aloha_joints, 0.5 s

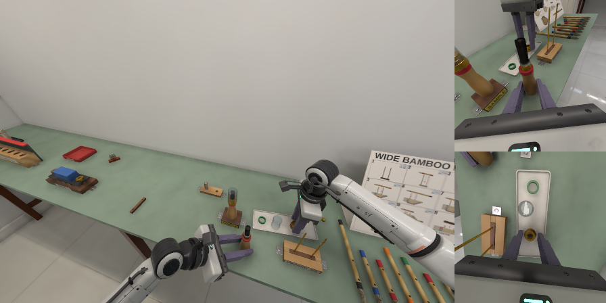R joints 54 29 -61 88 -121 97 -37, 493 -163 27, 0 0 -100, 100 -7 0, 41. L joints -12 21 -26 123 37 -50 152, 379 9 24, 48 -68 -55, -82 -57 0, 34. Torso joints 391. Base. Camera 155 19 574, 78 18 -60, 22 -97 0
[-0.215, 0.370, -0.453, 2.145, 0.643, -0.870, 2.649, 0.27, 0.949, 0.505, -1.072, 1.528, -2.119, 1.695, -0.648, 0.32, 0.391, 0.000, 0.000, 0.000]

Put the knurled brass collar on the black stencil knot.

[-0.215, 0.370, -0.454, 2.141, 0.639, -0.872, 2.648, 0.19, 0.950, 0.505, -1.072, 1.528, -2.119, 1.696, -0.648, 0.14, 0.390, 0.000, 0.000, 0.000]
